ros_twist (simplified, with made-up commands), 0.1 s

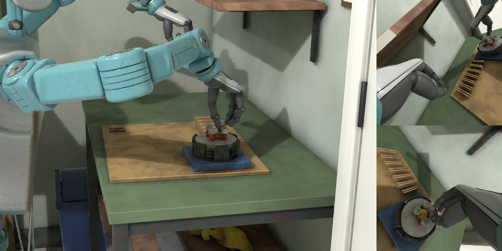R 576 -319 121, -2 0 -100, 100 6 -2, 17, tips 15 31 124, 24 63 125, 7 63 125. L 623 25 235, 13 -12 -98, -73 66 -17, 1, tips 16 -35 124, 16 -59 125, 7 -43 74. Base. Camera -154 -1614 561, 42 86 -29, 90 -44 1

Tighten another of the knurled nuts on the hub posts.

right_twist: {linear: {x: 0.002, y: 0.005, z: -0.007}, angular: {x: -0.03, y: 0.03, z: -1.99}}
right_gripper: {position: 0.017}
right_thumb: {thumb_x: 0.000, thumb_y: 0.000, thumb_z: 0.000}
right_index: {index_x: 0.000, index_y: 0.000, index_z: 0.000}
right_middle: {middle_x: 0.000, middle_y: 0.000, middle_z: 0.000}
left_twist: {linear: {x: 0.000, y: 0.000, z: 0.000}, angular: {x: 0.00, y: 0.00, z: 0.00}}
left_gripper: {position: 0.001}
left_thumb: {thumb_x: 0.000, thumb_y: 0.000, thumb_z: 0.000}
left_index: {index_x: 0.000, index_y: 0.000, index_z: 0.000}
left_middle: {middle_x: 0.000, middle_y: 0.000, middle_z: 0.000}
cmd_vel: {linear: {x: 0.000, y: 0.000}, angular: {z: 0.00}}
